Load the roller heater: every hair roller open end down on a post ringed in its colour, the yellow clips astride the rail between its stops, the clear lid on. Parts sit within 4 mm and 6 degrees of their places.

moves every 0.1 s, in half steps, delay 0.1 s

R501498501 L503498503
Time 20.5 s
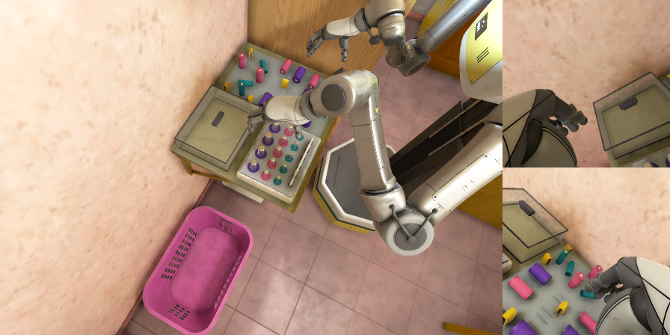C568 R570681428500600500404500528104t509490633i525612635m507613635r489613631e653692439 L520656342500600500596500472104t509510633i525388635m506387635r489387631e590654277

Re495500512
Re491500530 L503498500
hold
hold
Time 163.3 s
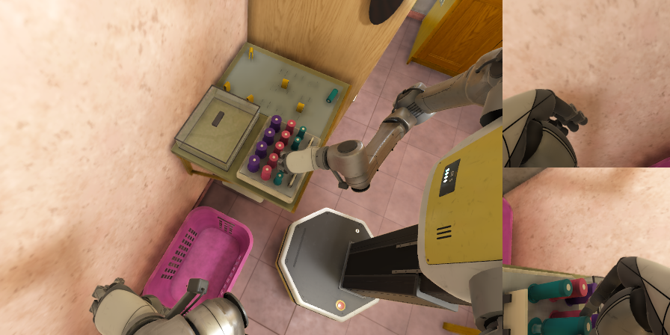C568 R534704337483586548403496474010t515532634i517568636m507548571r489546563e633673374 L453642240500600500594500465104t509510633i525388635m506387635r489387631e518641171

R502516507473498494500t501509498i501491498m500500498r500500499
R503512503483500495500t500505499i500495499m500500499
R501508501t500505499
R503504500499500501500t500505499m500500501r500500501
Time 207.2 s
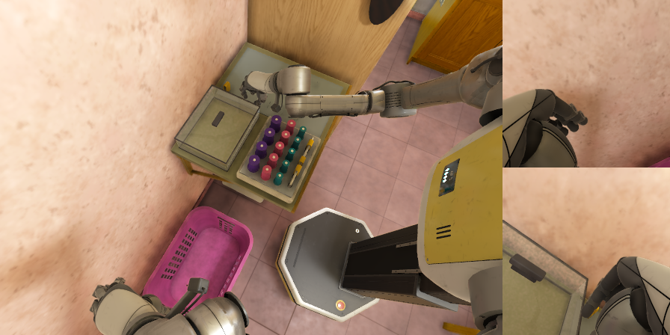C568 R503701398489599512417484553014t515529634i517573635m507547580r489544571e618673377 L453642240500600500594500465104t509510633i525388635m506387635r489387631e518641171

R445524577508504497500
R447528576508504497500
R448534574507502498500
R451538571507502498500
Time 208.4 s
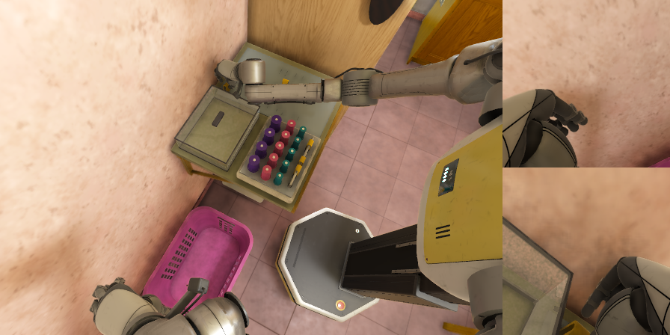C568 R480724431496597524419483556014t515529634i517573635m507547580r489544571e585663379 L454642240500600500594500465104t509510633i525388635m506387635r489387631e518641170

R503506500
R503500500
hold
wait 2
R503500500i499500500
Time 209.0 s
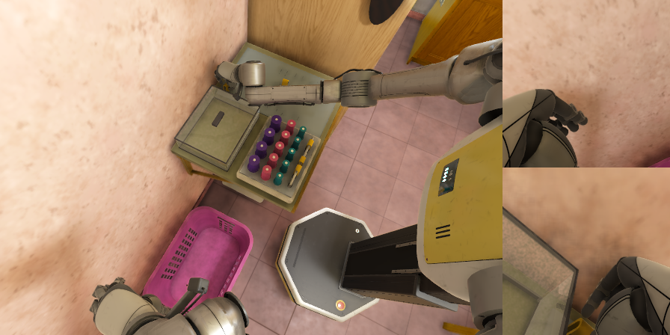C568 R479725431496597524419482556014t515529634i517573635m507547580r489544571e585663378 L453642240500600500594500465104t509510633i525388635m506387635r489387631e518641170

R501504499t501504500i500497500
R501504499
Ri500497500
Rt501503500i500497500
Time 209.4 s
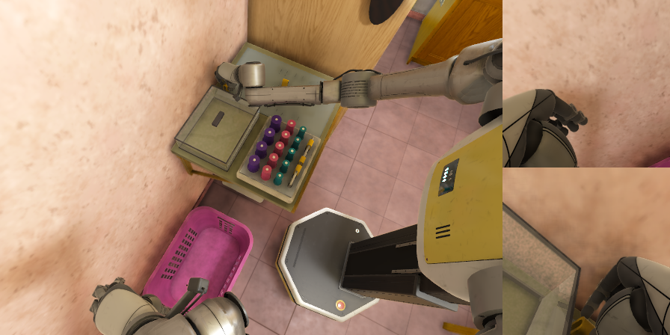C568 R479726430496597524419482556010t516532634i517570635m507547580r489544571e584663378 L453642240500600500594500465104t509510633i525388635m506387635r489387631e518641170

Ri500497501
Rt500503500i500497500
Rt500503501i500495500
R503492500t500500501i500494500
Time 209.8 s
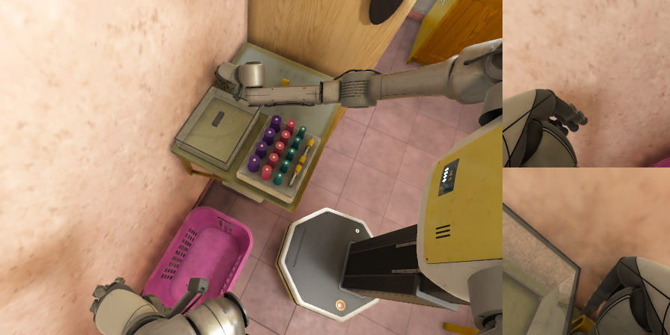C568 R479726430496597524419482556006t516535634i517567636m507547580r489544571e584663378 L453642240500600500594500465104t509510633i525388635m506387635r489387631e518641170

R503482500t500502499i500496499e499492510
R504470498t501508497i501493497m500500497r500500498e505492515
R508460494t502514495i502490496r500500497
R522448479499498499500t501513496m500500496r500500497
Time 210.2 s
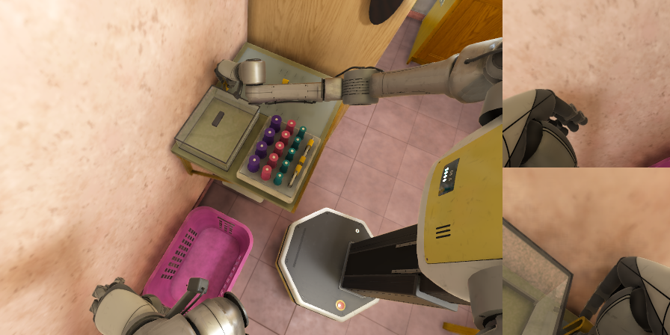C568 R480722430495597524419482556005t516535634i517565635m507547579r489544570e586662380 L453642240500600500594500465104t509510633i525388635m506387635r489387631e519641170

R537436463499496499500t501513496i502489496m500500497r500500497
R551440447500496500500t501512496m500500497r500500497
R561446436t501512496m500500497r500500497
R565456432500498500500t501512497i501489497m500500497r500500497
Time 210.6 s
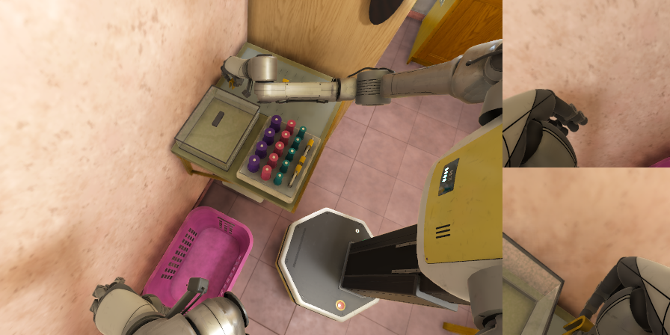C568 R488709421495597524418482554004t516536634i517564635m507547575r489544566e597665382 L454642240500600500594500465104t509510633i525388635m506387635r489387631e519641170

R566462431499496499500t501512497m500500497r500501497
R568466429t501513497m500500497r500501497e558516490
R569470428499496499500t501513496m500500497
R570474426t501513496m500500497r500501498
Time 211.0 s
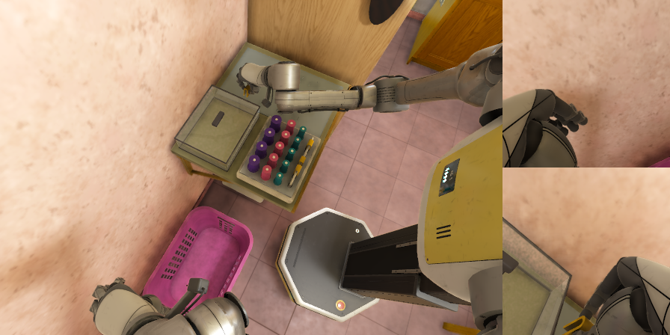C568 R503701405494597524417482552004t516536634i517565635m507548571r489545562e612670380 L453642240500600500594500465104t509510633i525388635m506387635r489387631e518641171

R570474426500498497500t501512496m500501498
R569478425500496497500t501512496m500501498r499502499
R570480423t501512496e553512472
R572482425500498500500t501512496e554510471
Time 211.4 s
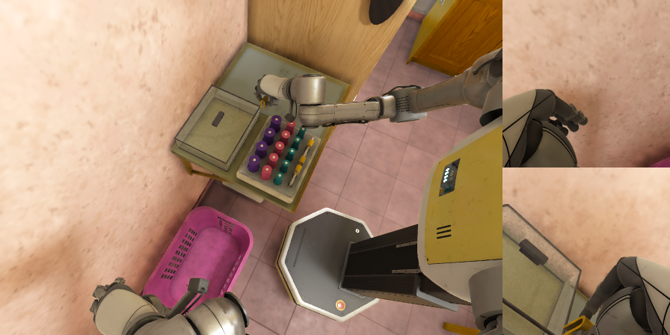C568 R518696389494597524415482550004t516536634i517565635m507549568r489546560e625674374 L453642240500600500594500465104t509510633i525388635m506387635r489387631e518641171

R572486425499496499500t501512496
R572490425499496499500t501512496
R572494425t501512496
R572498425499498499500t501512496e556504457
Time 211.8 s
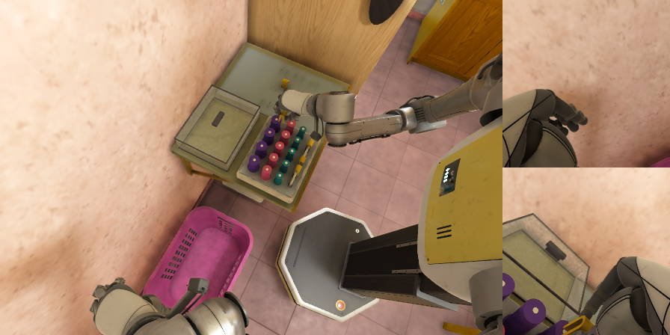C568 R533693373493597524414482548004t516536634i517565635m507549567r488547560e638676366 L453642240500600500594500465104t509510633i525388635m506387635r489387631e518641171

R572502425499496499500t501512496e561500461
R569512428500496500500t501512496e563496458
R562524435500496500500t501512496e563492458
R547532451t501512496e550490470
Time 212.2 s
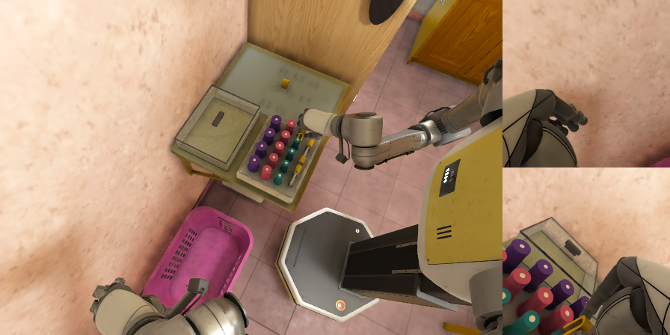C568 R548694357492597524413482546004t516536634i517565635m507549567r488547560e653676356 L453642240500600500594500465104t509510633i525388635m506387635r489387631e518641171

R529536472499498499500t501512496e533490484
R514534488t501512496
R506526497t501512496
R503514500t501512496
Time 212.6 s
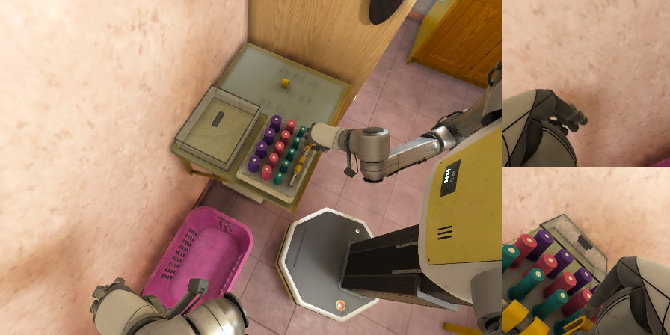C568 R553701351493597523412483545004t516536634i517565635m507549567r488547560e661674352 L453642240500600500594500465104t509510633i525388635m506387635r489387631e518641171

Rt501512496
Rt501512496
Rt501512496
Rt501512496
R503502503t501512496
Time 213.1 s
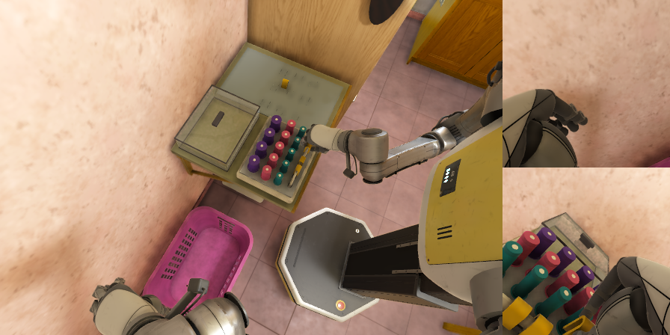C568 R553703351493597523412483545004t516536634i517565635m507549567r488547560e662674351 L453642240500600500594500465104t509510633i525388635m506387635r489387631e518641171

R503508503503498500500t501512496
R503516503t501512496
R503524500500500500500t501512497
R503528500t501512497
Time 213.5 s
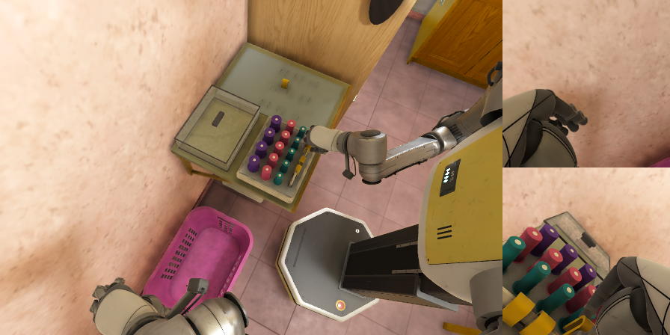C568 R553705351493597524412483544004t516536633i517565635m507549567r488547560e662673352 L453642240500600500594500465104t509510633i525388635m506387635r489387631e518641171

R501528501t501512496
R501526501t501512496
R501524501t501512496
R501518501t501512496
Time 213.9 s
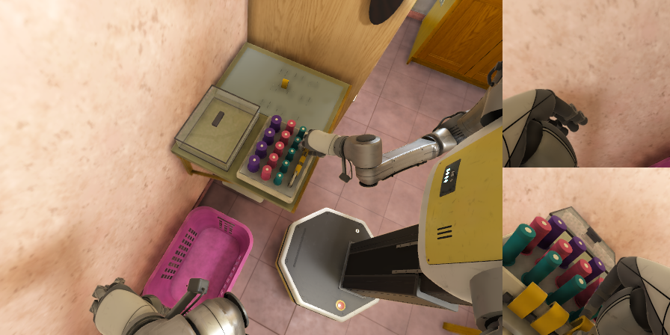C568 R553712351493597524412483544004t516536634i517565635m507549567r488547560e663673351 L453642240500600500594500465104t509510633i525388635m506387635r489387631e518641171

R503512500t501512496e499500507
Rt501512496
Rt501512496
R501500501t501512496
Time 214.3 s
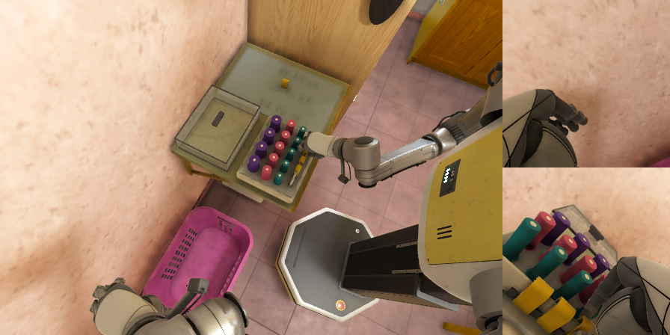C568 R553714351493597524412483544004t516536634i517565635m507549567r488547560e664673352 L453642240500600500594500465104t509510633i525388635m506387635r489387631e518641171

Rt501512496
Rt500509497i501492497
Rt500503499i500497499
R503500500t500499500i500501500
R506500500
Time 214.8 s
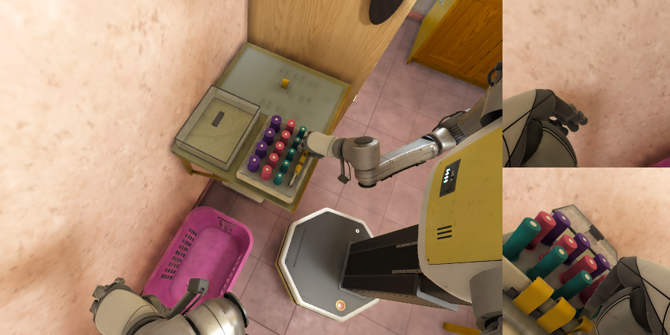C568 R553714351493597524412483544006t516535634i517565635m507549567r488547560e663673352 L453642240500600500594500465104t509510633i525388635m506387635r489387631e518641171

R507498498i500501500
R506492500t500499500i500501500
R503484500t500497500i500503500
R503472500t499496500i499505500m500499503r500499503
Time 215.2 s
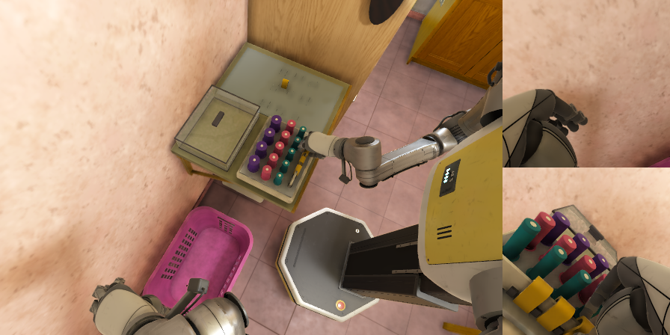C568 R554713351493597524412483544008t516534634i517567636m507549567r488547560e664673351 L453642240500600500594500465104t509510633i525388635m506387635r489387631e518641171

R501462501500502500500m500499505r501497506
R499456510499510501500i500502500m499499508r501497507
R498456523499522501500t500499501m499499507r500498506
R498466541497530503500m500500503r500500505e472516480
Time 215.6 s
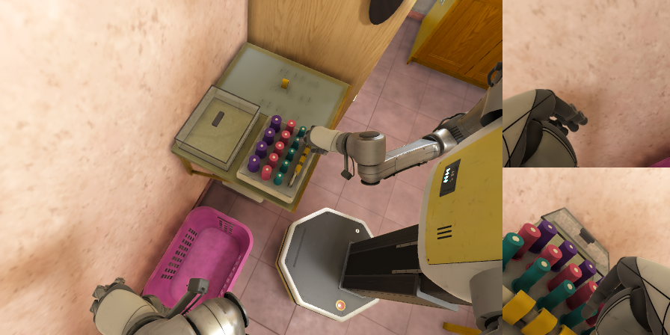C568 R553705352494597523415482549013t515530634i516572636m507547574r489544567e663674350 L453642240500600500594500465104t509510633i525388635m506387635r489387631e518641171

R494478557499534504500t500499500m500500502r500500503e467514486
R492486571499536504500m500500502e461514489
R491492578497538503500e459514492
R491496581497538503500m500500502e455514496
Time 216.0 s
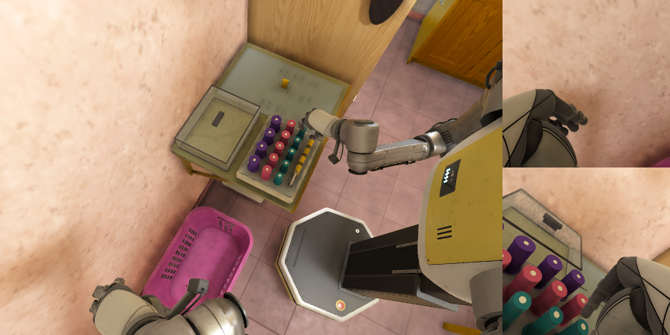C568 R552700366497597522431482570014t515529634i517572636m507546577r489543571e657677346 L453642240500600500594500465104t509510633i525388635m506387635r489387631e518641171

R491498581499536504500m500500502e452514499
R491502581499536504500m500501502e451514504
R491504581499538504500e446512505
R491506584499538504500e444510508
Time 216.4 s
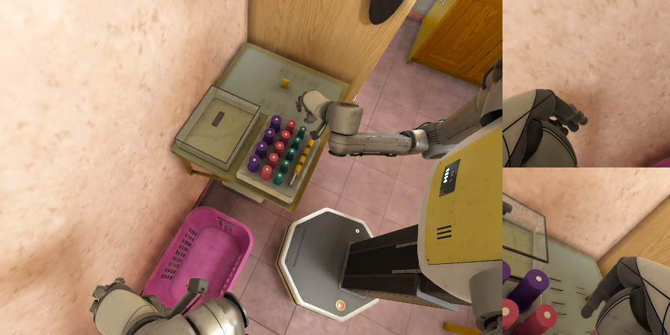C568 R549701383500598520453482587014t515529634i517572636m507547580r489543571e647680346 L453642240500600500594500465104t509510633i525388635m506387635r489387631e518641171

R489508583499536504500e441508511
R489510583497536503500e440506515
R491510584497538503500e437502518
R492514582499538504500e439500520
